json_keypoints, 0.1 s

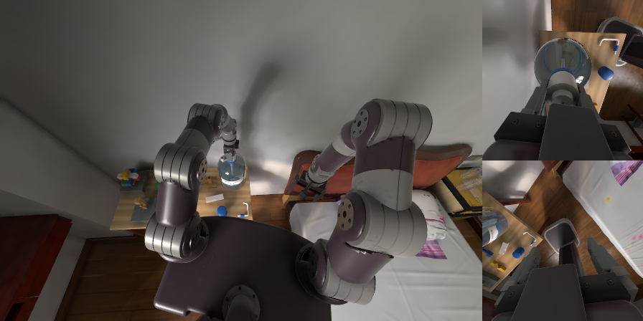R 355 -190 1087, 0 0 -100, -32 -95 0, 94. L 524 185 1022, 0 0 -100, -99 -11 0, 55. Base. Camera 8 15 1794, 53 12 -84, 21 -98 0
{"right": {"points": [355.6, -190.0, 1207.4, 373.6, -136.5, 1087.2, 336.6, -244.3, 1087.7]}, "left": {"points": [524.2, 184.6, 1141.5, 486.8, 180.4, 1021.6, 561.1, 188.9, 1021.5]}, "base": [0.0, 0.0, 0.000]}

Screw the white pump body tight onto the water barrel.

{"right": {"points": [356.6, -189.9, 1207.4, 374.4, -136.4, 1087.1, 337.5, -244.2, 1087.7]}, "left": {"points": [523.1, 183.2, 1133.8, 478.1, 180.2, 1013.5, 569.7, 186.7, 1014.1]}}
